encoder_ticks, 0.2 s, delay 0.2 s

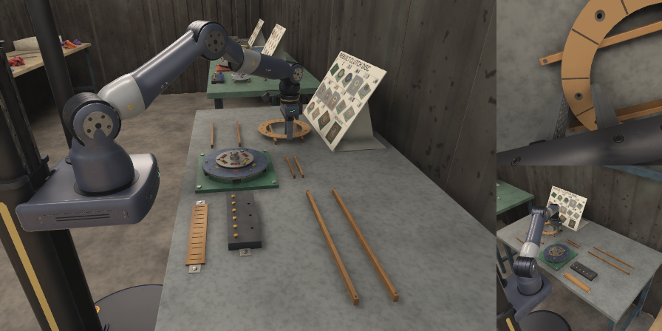R joints -31 70 37 0 72 31, 612 334 28, 0 0 -100, 0 100 0, 31. Torso joints 538. Base. Camera 386 -814 498, 6 89 -46, 100 -8 -3
1695,2848,2475,2053,2869,2399,31,538,0,0,2048

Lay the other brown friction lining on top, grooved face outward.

1696,2812,2477,2052,2903,2398,24,538,0,0,2048
